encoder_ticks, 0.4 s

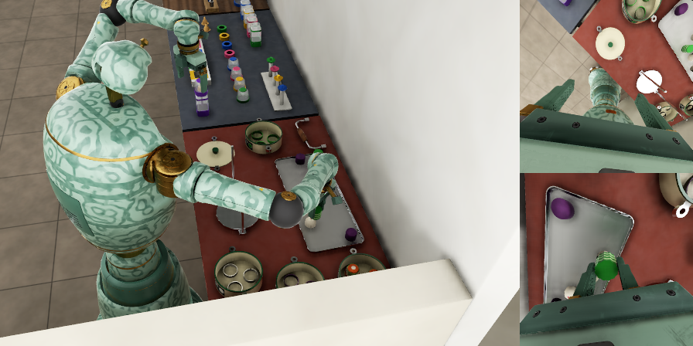R joints 96 72 -105 95 -117 87 -92, 459 -446 891, 0 0 -100, -100 0 0, 37. L joints 129 28 -94 106 -98 114 -140, 403 85 1167, 0 0 -100, 0 -100 0, 110. Torso joints 316. Base. Camera -437 -1040 2134, 51 49 -71, 70 -71 2
3144,2863,849,3126,715,3036,1004,37,3519,2365,983,3253,933,3343,460,110,316,0,0,2048

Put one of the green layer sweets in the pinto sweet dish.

3145,2863,849,3128,714,3036,1004,34,3519,2366,984,3254,934,3343,462,110,316,-5,-18,2166
